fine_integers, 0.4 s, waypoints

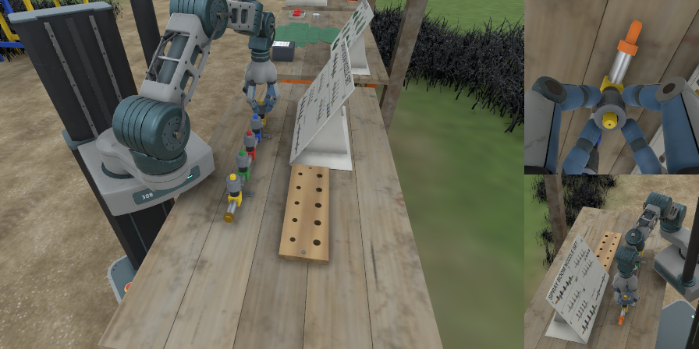R 16 466 96, 0 0 -100, 95 31 0, 39, tips 0 -29 157, 29 0 157, 0 29 158, -29 0 158. Base. Camera 776 -108 588, -61 46 -65, 61 79 -2
1634,46596,9596,18475,25373,-17,3920,0,-2913,15700,2912,0,15733,0,2906,15767,-2910,0,15763,0,0,0

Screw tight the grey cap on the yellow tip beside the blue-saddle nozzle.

1638,46543,9643,5795,30851,11,3906,0,-2831,15695,2835,0,15724,0,2917,15763,-2921,0,15758,-2,0,2
